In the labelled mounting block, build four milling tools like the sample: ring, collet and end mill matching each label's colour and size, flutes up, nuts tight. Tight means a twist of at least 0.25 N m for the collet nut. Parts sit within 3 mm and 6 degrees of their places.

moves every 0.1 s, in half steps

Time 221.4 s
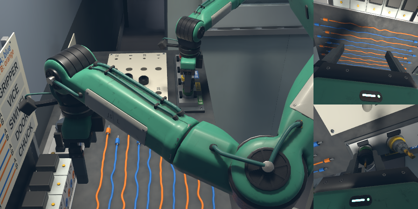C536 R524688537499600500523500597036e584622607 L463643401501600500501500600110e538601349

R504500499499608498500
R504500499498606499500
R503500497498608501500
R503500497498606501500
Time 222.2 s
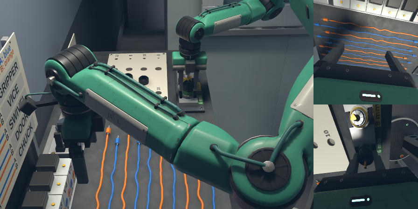C536 R524688537500600500600500498036e598636593 L463643401501600500501500600110e538601349

R503500497498526501500
hold
hold
R502498499500500500500
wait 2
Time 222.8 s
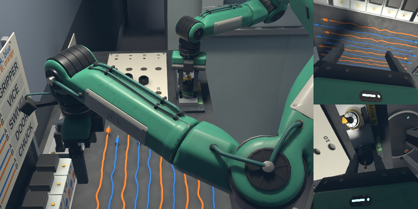C536 R524688537500600500599500488036e599637591 L463643401501600500501500600110e538601349

hold
R502498499500500500513
hold
R502498499500500500506
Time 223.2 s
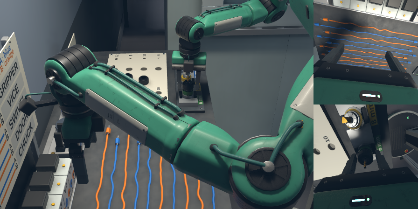C536 R524688537500600500599500488053e599637591 L463643401501600500501500600110e538601349

R500484500500478500500
R498460501500438500500
R479452514500410500500
R450460535500404500500
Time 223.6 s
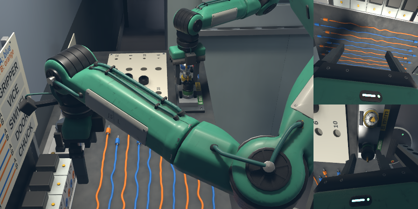C536 R521681538500600500594500535053e593632597 L463643401501600500501500600110e538601349

R428482552500402500500
R417506558500402500500
R413522559500402500500
R413526559500402500500
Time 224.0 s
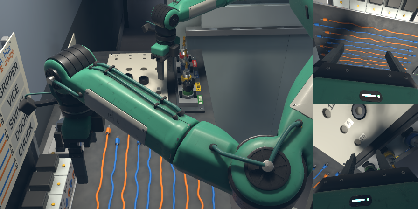C536 R503683550500600500548500588053e578622606 L462643401501600500501500600110e538601349

R417526558499428502500
R419524557499466502500
R431526549
R451526533
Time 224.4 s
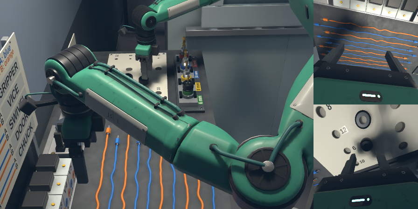C536 R487689562500600499525501597053e569619605 L463643401501600500501500600110e538601349

R474518518
R492506507
hold
hold
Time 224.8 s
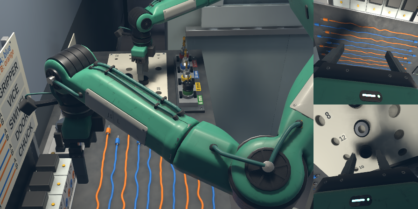C536 R484691563500600499526501597053e567619604 L463643401501600500501500600110e538601349

R502502499
R502522499
R501540498
R503536497
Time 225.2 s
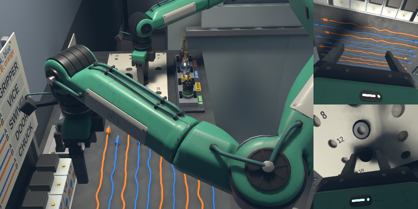C536 R484697563500600499526501597053e567621602 L463643401501600500501500600110e538601349

R504522499502500499472
R502510501
hold
hold
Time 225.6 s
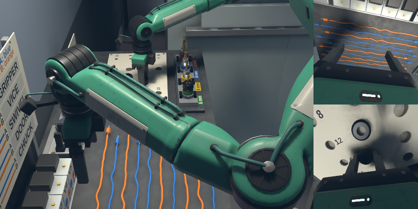C536 R484699563500600500526500597037e567622601 L463643401501600500501500600110e538601349

R502498499
R502492499
R504480499500492500500e495488510
R510466499500456500500
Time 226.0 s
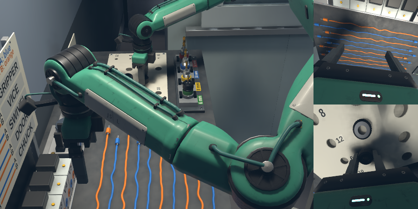C536 R485696563500600500520500598036e566621602 L462643401501600500501500600110e538601349

R518456499500418500500
R530454495500398500500
R540458495500394500500
R548462494500392500500
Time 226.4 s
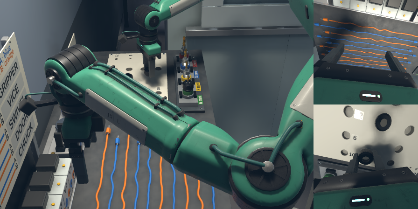C536 R491688562500600500449500586036e567613610 L463643401501600500501500600110e538601349

R552466493500392500500
R554468493499392498500
R552470493499394498500
R552468493500394500500
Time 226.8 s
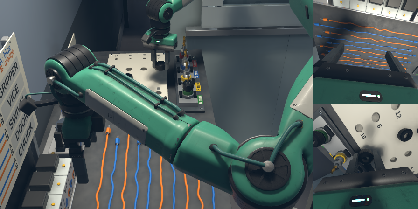C536 R502681560500600500403500524036e570603618 L463643401501600500501500600110e538601349

R554468493500392500500
R554470493500392500500
R554470493500392500500
R552470491500394500500
